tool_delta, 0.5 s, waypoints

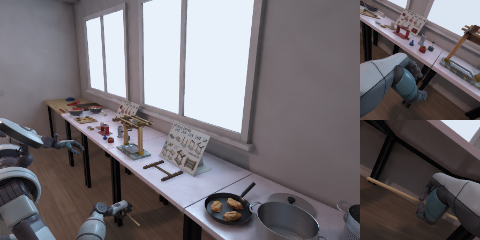R -340 1060 1378, 34 88 34, 68 -48 55, 0, tips 24 46 133, 27 69 136, 9 56 78. L -796 744 1731, 81 58 -8, -9 -1 -100, 47, tips 21 -24 153, 30 -91 155, 6 -91 154. Base. Camera 1577, 1 26 97, 100 -3 0

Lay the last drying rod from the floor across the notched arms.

R571606360487501501500t501504498i501495497m500500501 L500500500500500500499t500500500m500500500 B500500500
